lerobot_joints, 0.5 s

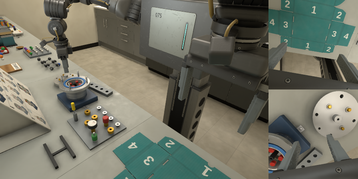R joints 119 59 -126 119 -73 8 -11, 434 -410 128, 0 1 -100, -38 -93 -1, 58. L joints -26 139 40 121 -67 37 157, 424 345 323, 0 0 -100, 0 -100 0, 110. Torso joints 752. Base. Camera 697 438 517, -56 -63 -53, -76 65 3
{"right_j1.pos": 118.6, "right_j2.pos": 58.6, "right_j3.pos": -126.4, "right_j4.pos": 118.8, "right_j5.pos": -72.8, "right_j6.pos": 7.5, "right_j7.pos": -11.3, "right_grip.pos": 53, "left_j1.pos": -26.1, "left_j2.pos": 139.2, "left_j3.pos": 40.3, "left_j4.pos": 120.6, "left_j5.pos": -67.1, "left_j6.pos": 37.4, "left_j7.pos": 156.8, "left_grip.pos": 100, "t1.pos": 752.1, "forward.pos": 0.0, "left.pos": 0.0, "turn_left.pos": 0.0}

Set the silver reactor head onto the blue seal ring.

{"right_j1.pos": 114.7, "right_j2.pos": 67.4, "right_j3.pos": -128.8, "right_j4.pos": 110.7, "right_j5.pos": -71.8, "right_j6.pos": 3.4, "right_j7.pos": -14.2, "right_grip.pos": 35, "left_j1.pos": -26.1, "left_j2.pos": 139.1, "left_j3.pos": 40.2, "left_j4.pos": 120.5, "left_j5.pos": -67.2, "left_j6.pos": 37.3, "left_j7.pos": 156.6, "left_grip.pos": 100, "t1.pos": 752.3, "forward.pos": 0.0, "left.pos": 0.0, "turn_left.pos": 0.0}
